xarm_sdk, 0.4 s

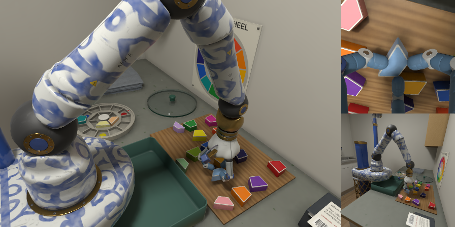R 477 -80 62, 0 0 -100, 29 96 0, 29, tips 0 -23 132, 19 11 132, -19 11 132. Base. Camera 71 -413 614, 45 69 -56, 85 -53 3
arm.set_servo_cartesian([477.3, -79.7, 61.8, 180.0, 0.2, 162.9])
arm.set_gripper_position(171)
arm.move_thumb(0.0, -22.8, 132.5)
arm.move_index(18.9, 10.9, 132.0)
arm.move_middle(-19.2, 11.2, 132.0)
base.move(0.0, 0.0, 0.0)

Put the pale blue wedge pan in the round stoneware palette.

arm.set_servo_cartesian([477.3, -79.7, 66.5, 179.9, 0.0, 163.0])
arm.set_gripper_position(84)
arm.move_thumb(0.0, -20.0, 130.5)
arm.move_index(14.3, 8.6, 129.7)
arm.move_middle(-14.3, 8.1, 129.4)
base.move(0.0, 0.2, 0.0)
